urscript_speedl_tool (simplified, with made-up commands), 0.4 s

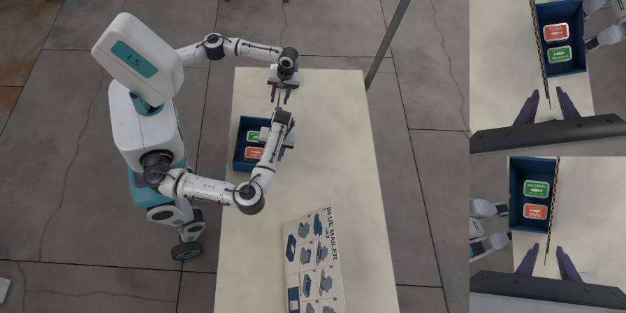R 114 1197 660, -6 100 1, 98 6 -19, 45. L 158 1196 945, -6 100 1, -99 -6 16, 45. Base. Camera 2208, -3 87 48, 100 3 0

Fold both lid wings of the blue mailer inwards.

right: speedl(in_tool([-0.001, 0.000, 0.007, 0.00, 0.00, 0.00]), a=5)
right: rq_move(179)
left: speedl(in_tool([0.000, -0.001, 0.006, 0.00, 0.00, 0.02]), a=5)
left: rq_move(179)
set_base([0.000, 0.000, 0.000])
